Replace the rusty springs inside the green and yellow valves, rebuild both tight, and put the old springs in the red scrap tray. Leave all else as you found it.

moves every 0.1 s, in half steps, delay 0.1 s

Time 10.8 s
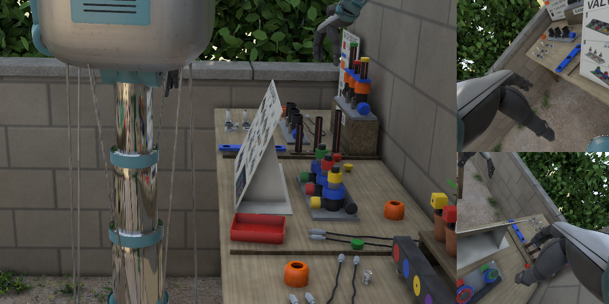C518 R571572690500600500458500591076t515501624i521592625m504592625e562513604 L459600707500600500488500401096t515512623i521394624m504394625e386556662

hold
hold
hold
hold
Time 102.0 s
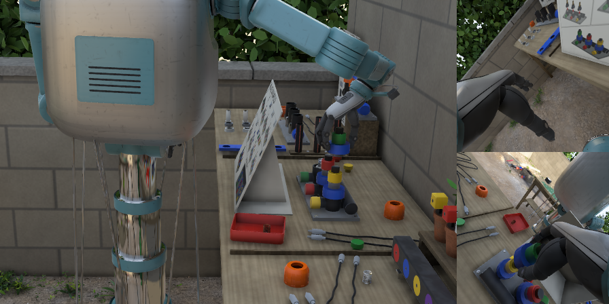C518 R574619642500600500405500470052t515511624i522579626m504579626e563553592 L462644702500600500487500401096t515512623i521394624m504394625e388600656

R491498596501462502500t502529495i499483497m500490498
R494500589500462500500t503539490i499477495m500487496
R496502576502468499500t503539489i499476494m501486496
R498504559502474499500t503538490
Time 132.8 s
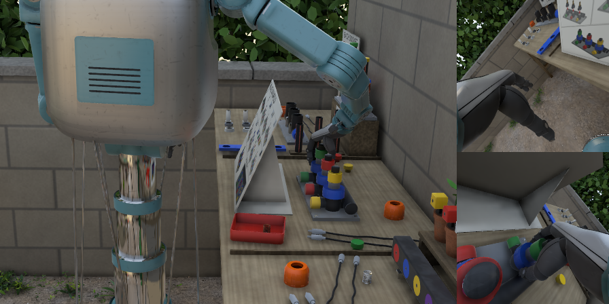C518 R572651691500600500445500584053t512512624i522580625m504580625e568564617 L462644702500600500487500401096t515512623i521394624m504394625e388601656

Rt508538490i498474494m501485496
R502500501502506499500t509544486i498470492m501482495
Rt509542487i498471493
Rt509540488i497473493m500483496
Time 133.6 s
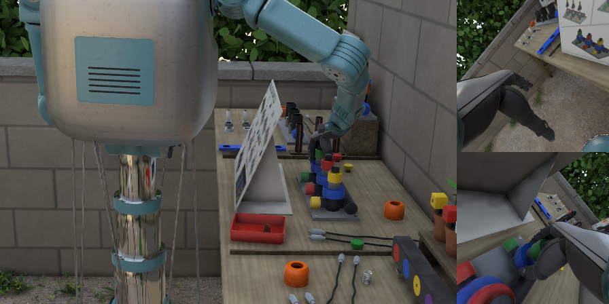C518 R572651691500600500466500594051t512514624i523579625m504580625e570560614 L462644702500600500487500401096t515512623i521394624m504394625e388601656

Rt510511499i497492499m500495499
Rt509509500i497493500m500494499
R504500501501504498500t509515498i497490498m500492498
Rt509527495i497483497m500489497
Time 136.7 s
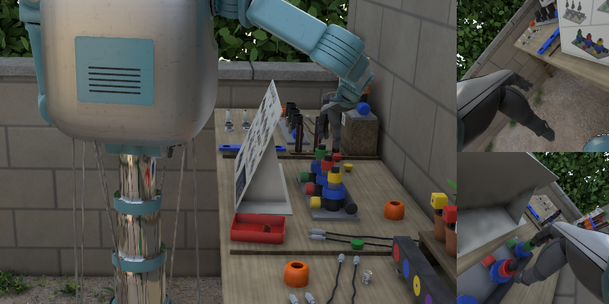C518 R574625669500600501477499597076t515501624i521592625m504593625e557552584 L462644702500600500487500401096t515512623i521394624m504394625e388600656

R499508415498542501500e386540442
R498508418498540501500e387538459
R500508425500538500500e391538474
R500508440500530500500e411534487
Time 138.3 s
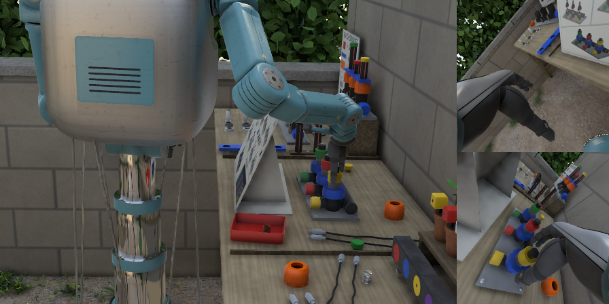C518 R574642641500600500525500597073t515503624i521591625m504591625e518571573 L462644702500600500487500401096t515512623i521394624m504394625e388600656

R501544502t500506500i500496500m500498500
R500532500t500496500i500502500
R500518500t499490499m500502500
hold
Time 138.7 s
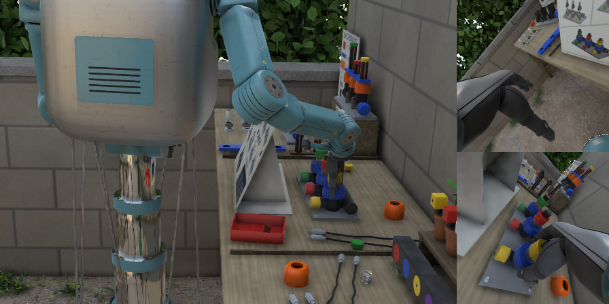C518 R574650641500600500525500597064t515508625i521587626m504588625e518575577 L462644702500600500487500401096t515512623i521394624m504394625e388600656

Rt500497500
Rt500504500i500498500m500497500
Rt500510500i500492500m500491500
Rt500512500i500489500m500488500
Rt500505500i500498500m500499500
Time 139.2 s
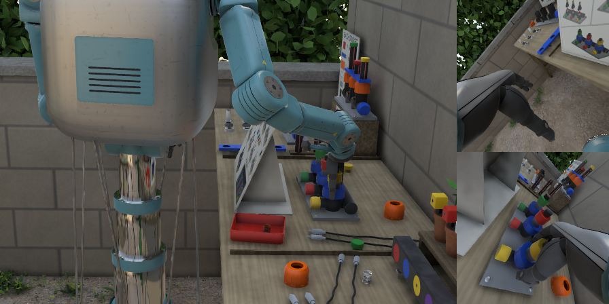C518 R574651641500600500525500597063t515508624i521586626m504586625e518575577 L462644702500600500487500401096t515512623i521394624m504394625e388600656

Rt501519498i500490499m500495499
Rt503536492i499479496m501490498
R501500502500496500500t504546484i499469492m501484496
R501500502502480499500
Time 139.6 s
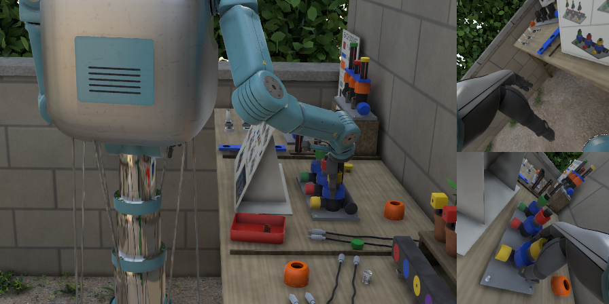C518 R574651640500600500525500597052t515514624i521581626m504581625e518575577 L462644702500600500487500401096t515512623i521394624m504394625e388600656

R501500502502462499500t505547483i499467492m500483496
R501500502500448500500t504544485i499469492m500484496
R501500504500442500500t503539488i499474494m501486497
R501500502500460500500t502532492i499479496m501489498
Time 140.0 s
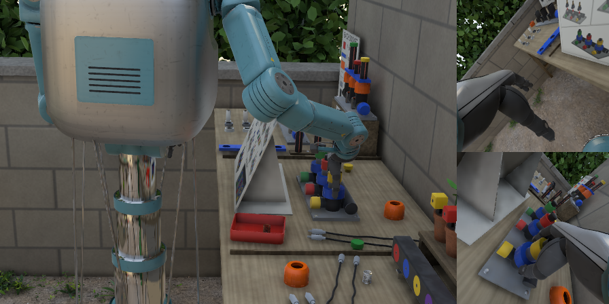C518 R574651641500600500501500600050t515515624i521581625m503579625e526573577 L462644702500600500487500401096t515512623i521394624m504394625e388600656

Rt501524495i500484498m501492499
Rt501516498i500489499m500495499
Rt500512498i500492499m500496499
R501500502500492500500t500508499i499495499m500497499
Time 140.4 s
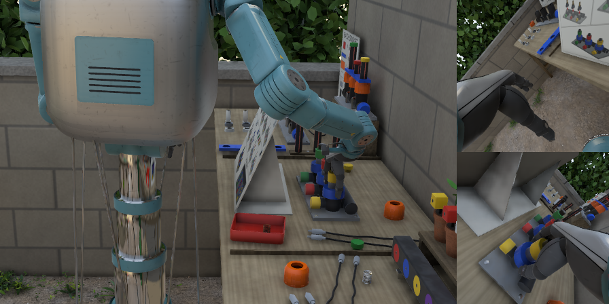C518 R574651641500600500484500599051t515514624i522581625m504580625e530572579 L462644702500600500487500401096t515512623i521394624m504394625e388600656

R499500502500454500500t500503500i500498500m500499500
R498500501500412500500t500504500i500499500
R500500500501392502500t500513499i500494500m501497500
R500500500501388502500t501525496i499486499m501493499
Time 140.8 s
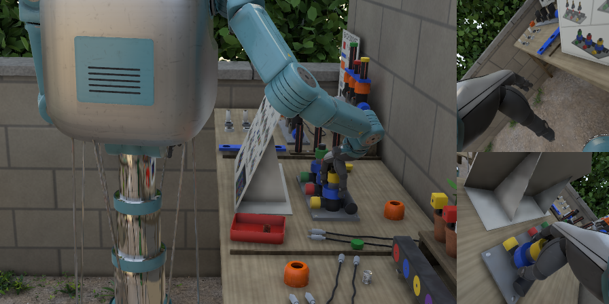C518 R574651641501600500453500588054t515512624i521581625m504580625e539571582 L462644702500600500487500401096t515512623i521394624m504394625e388600656

R500500500500386500500t503537491i499478496m501489497
R500500500500386500500t503539489i499476495m500488497
R500500500498388501500t502535491i500479496m500489497
R498500501498388501500t501530493i500482497m500491498
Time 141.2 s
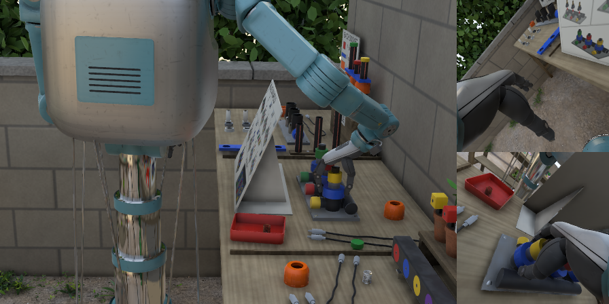C518 R574651641500600501403500524051t516514624i521580625m504579625e556568596 L462644702500600500487500401096t515512623i521394624m504394625e388600656

R498500501500388500500t501524496i500486498m501493499
R500500500500388500500t500519497i499490499m501495499
R500500500500388500500t500514498i499492499m500496499
R500500500500396500500t500509499i500495499m500497499
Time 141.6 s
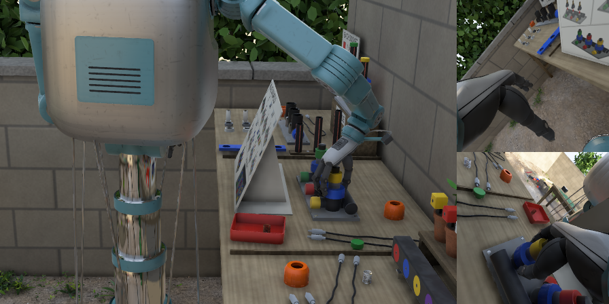C518 R574651641500600500417500444051t516514625i522581626m504580625e565564607 L462644702500600500487500401096t515512623i521394624m504394625e388600656

R500500500500436500500t500503500i500498500m500499500
R500500500500478500500t500499500i501500500m501500500
Rt500499500i500501500m500501500
R500500500500510500500t500499500i500501500m500502500
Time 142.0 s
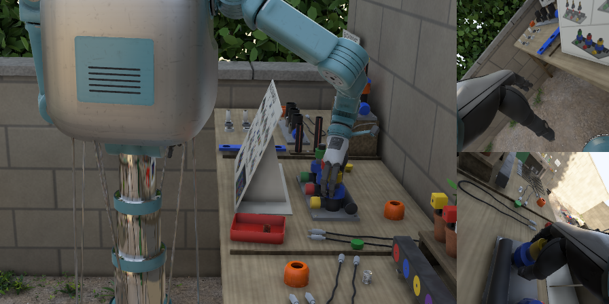C518 R574650641500600500454500411054t515512625i521582625m504581625e568562611 L462644702500600500487500401096t515512623i521394624m504394625e388600656

R500500500500548500500t500498500i500502500m500502500
R500500500500586500500t500494500i500505500m500505500
R499500498500606500500i500505500m500505500
R499500498500612500500t500497500i500503500m500503500
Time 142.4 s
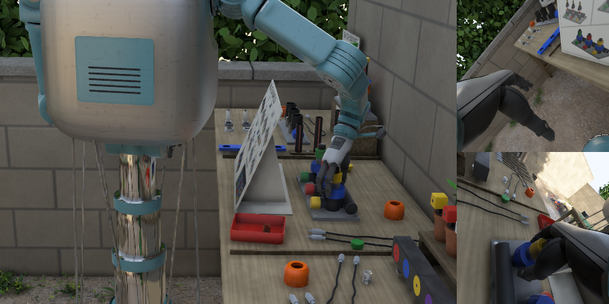C518 R574650641500600500435500424058t515511625i522584625m504583625e566563609 L462644702500600500487500401096t515512623i521394624m504394625e388600656

R500500500500612500500i500499500
R500500500500612500500t500501500m500499500
R500502500500612500500
R500502500502610499500
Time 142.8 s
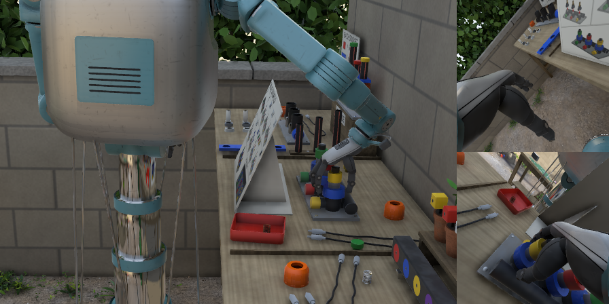C518 R574650641500600500400500507065t515507625i522587625m504586625e559567599 L462644702500600500487500401096t515512623i521394624m504394625e388600656

R500500500502610499500
R499500498500612500500t500502500i500497500m500497500
R499500498500612500500t500504500i500495500m500495500
R498500501500604500500t500504500m500495500
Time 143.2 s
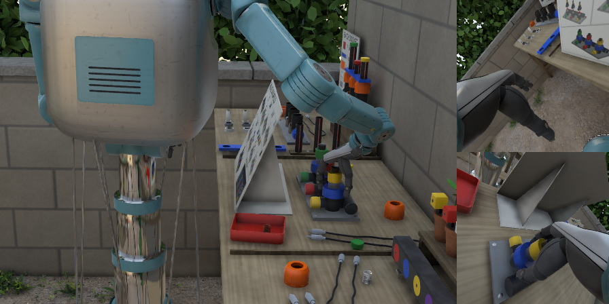C518 R574650641500600500439500579063t515507625i522586625m504585625e543571585 L462644702500600500487500401096t515512623i521394624m504394625e388600656

R499498502500564500500t500504500i500495500m500495500
R501500502500514500500t500504500i500501500
R500502500500456500500t499500500i499500500m500499500
R500502500500412500500t501518498i499489499m500495499
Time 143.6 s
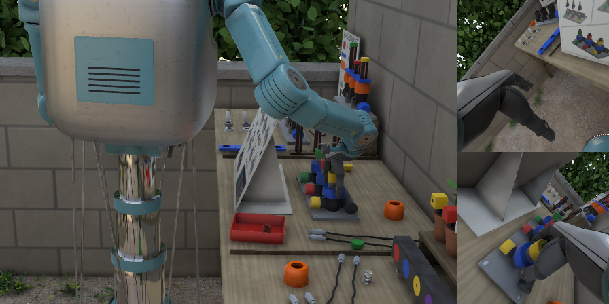C518 R574650641500600500482500598055t515511625i522581625m504580626e531572579 L462644702500600500487500401096t515512623i521394624m504394625e388600656

R501500502500392500500t502535492i499476496m501488497
R500498500500388500500t504547484i499468492m501484495
R500498500500386500500t503542487i499471493m501485496
R501498502500386500500t502538489i499473494
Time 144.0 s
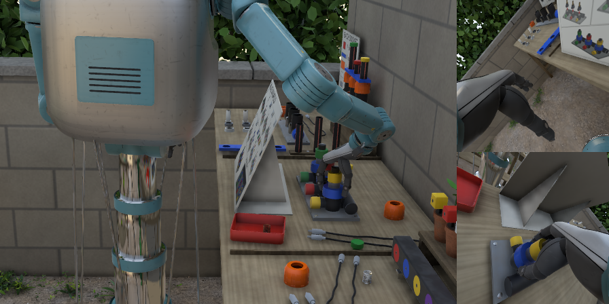C518 R574650641500600500421500562051t516514624i521580625m504579625e548570589 L462644702500600500487500401096t515512623i521394624m504394625e388600656

R499498502498386501500t501531493i499478496m501488498
R498498501498388501500t500523495i499483497m501491498
R500498500500388500500t499516497i499488498m501494499
R500498500500386500500t499512498i499491499m500495499
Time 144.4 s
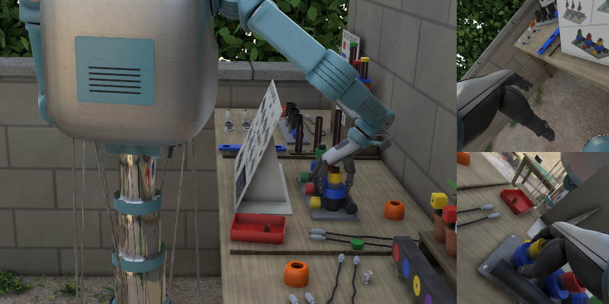C518 R574650641500600500401500483051t516514625i521580626m504579625e561566602 L462644702500600500487500401096t515512623i521394624m504394625e388600656

R500498500500388500500t499509499i500493499m500496499
R501498502500396500500t499506500i500495500m500497500
R501498502500434500500t500503500i500498500m501499500
Rt500501500i500501500m500501500
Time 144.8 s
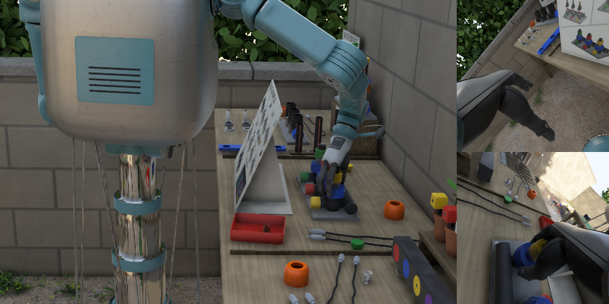C518 R574650641500600500445500416053t516512624i522580625m503579625e567562610 L462644702500600500487500401096t515512623i521394624m504394625e388600656

Rt500499500i500501500m500501500
Rt500498500i500501500m500502500
Rt500498500i500502500m500502500
Rt500494500i500505500m500505500
Rt500496500i499506500
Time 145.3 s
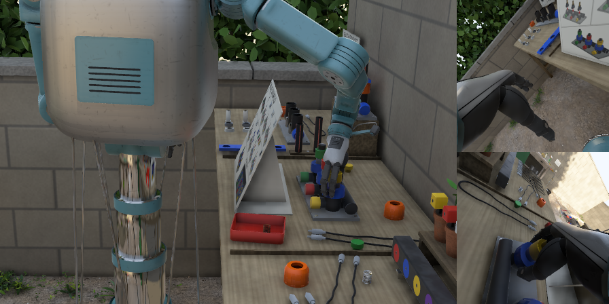C518 R574650641500600500454500411057t516511624i522583626m504582626e568561610 L462644702500600500487500401096t515512623i521394624m504394625e388600656

R499500498500510500500i499503500
R499500498500550500500t499500500i500499500m501501500
R500502500500592500500
R500502500500610500500i500498500
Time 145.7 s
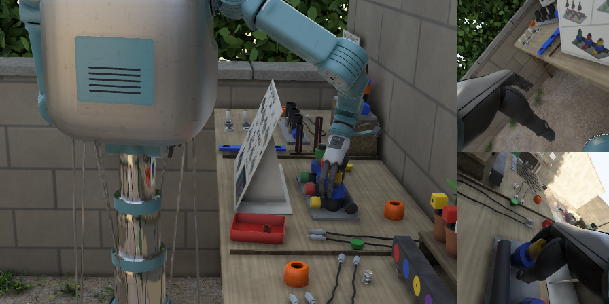C518 R574650641500600500441500419065t516507624i521588626m504586626e567562609 L462644702500600500487500401096t515512623i521394624m504394625e388600656

R500500500500612500500t500501500
R500500500500612500500
R500500500500610500500
R499500498500610500500
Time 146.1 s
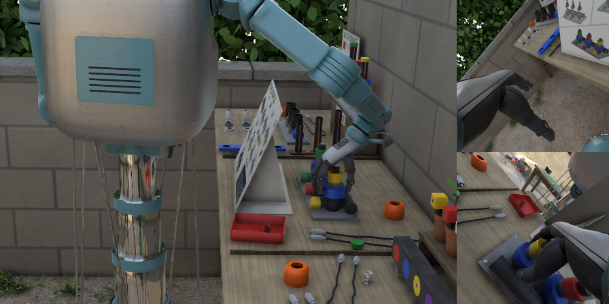C518 R574650641500600500401500489064t515507624i521586626m504586626e561566601 L462644702500600500487500401096t515512623i521394624m504394625e388600656

R499500498500612500500
R500500500500612500500
R500500500500610500500
R500500500500610500500
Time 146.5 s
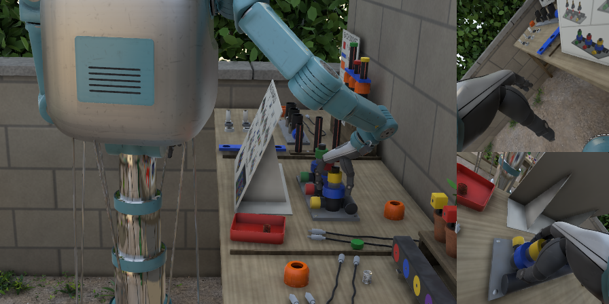C518 R574650641500600500425500566064t515507624i521586626m504586626e547570588 L462644702500600500487500401096t515512623i521394624m504394625e388600656

R498502501499612498500t500503500i500498500m500496500
R498502501499612498500t500505500i500496500m500495500
R498498501502600499500i500496500m500495500
R499498502502560499500t500504500i500496500m500495500
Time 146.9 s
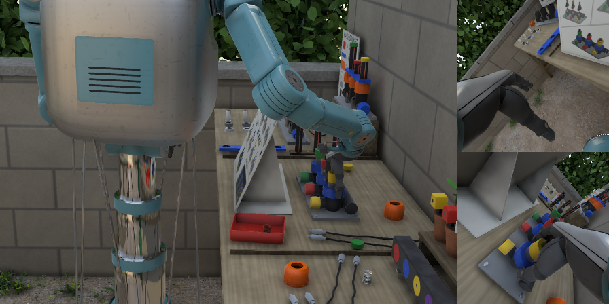C518 R574650641500600499499501600059t515510624i521584626m504583626e527573577 L462644702500600500487500401096t515512623i521394624m504394625e388600656

R499500502502510499500t500499500i500500499m500499500
R501502502500452500500t501518498i500489499m500494499
R500502500500408500500t503537491i499478496m500489497
R500500500500390500500t504547484i499470493m500484495
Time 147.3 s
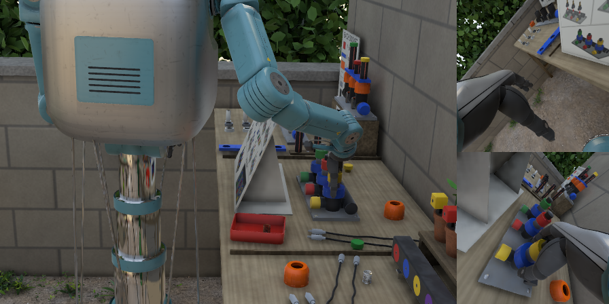C518 R574650641500600500510500599054t515512624i521581625m504580626e524573576 L462644702500600500487500401096t515512623i521394624m504394625e388600656

R501500502501386502500t503543486i499472494m500485496
R499500502501386502500t503539488i500473494m501484496
R499500502500386500500t501531492i500478496m501488497
R499500502498386501500t501524495i500484498m501490498
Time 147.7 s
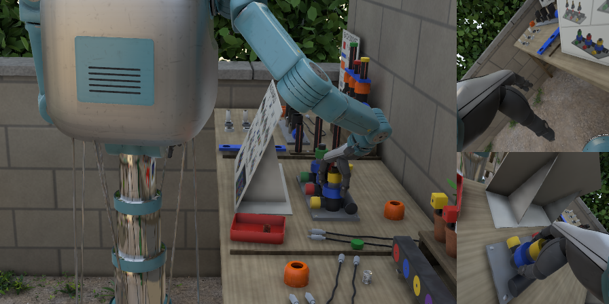C518 R574650641500600501434499575050t516515624i521581625m504579625e545569585 L462644702500600500487500401096t515512623i521394624m504394625e388600656

R498500501498386501500t500517497i499489499m500493499
R500500500500388500500t500513498i499492499m500495499
R500500500500388500500t499510499i499494500m500496500
R500500500498386501500t499508500i500495500m500497500
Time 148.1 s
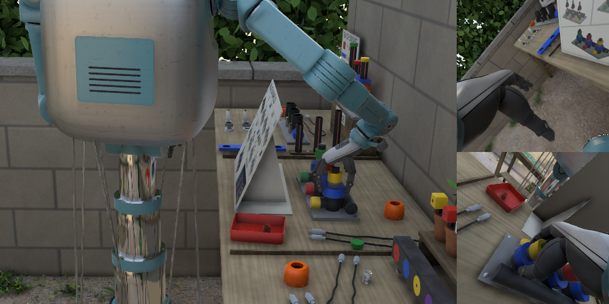C518 R574650641500600501401500512052t516513624i521580625m504579625e559566599 L462644702500600500487500401096t515512623i521394624m504394625e388600656

R500500500498386499500t499510499i500494500m500496499
R501500502500388500500t499516498i500491499m500494499
R500500500500398500500t500513498i500492499m500495499
R500500500500440500500t500503500i500498500m500499500
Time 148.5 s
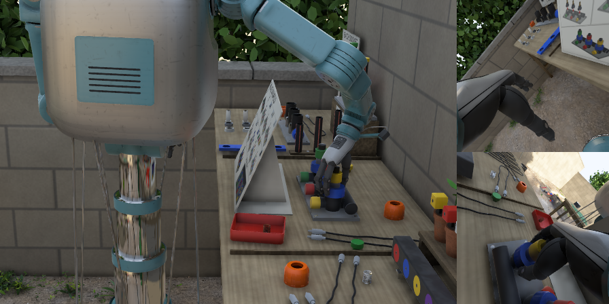C518 R574650641500600500432500427052t515513624i521581625m504579626e567562609 L462644702500600500487500401096t515512623i521394624m504394625e388600656

Rt500499500i500501500m500501500
Rt500498500i500502500m500502500
R500500500500512500500t500498500i500502500m500502500
R500500500500550500500t500497500i500503500m500503500
